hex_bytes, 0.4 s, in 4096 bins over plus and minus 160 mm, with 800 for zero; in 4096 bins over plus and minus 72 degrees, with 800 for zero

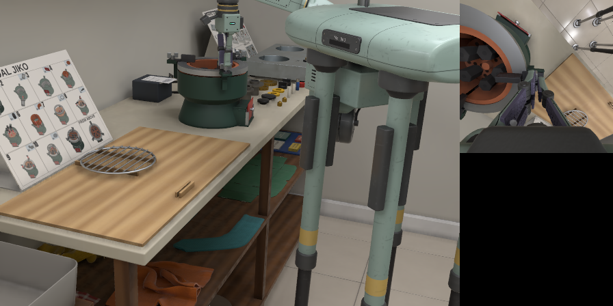R 1 375 1839, 0 100 -1, 36 -1 -93, 3. Base. Camera 606, 1 35 94, 100 -3 0

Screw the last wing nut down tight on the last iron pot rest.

7F980980180280097AFFF800800800
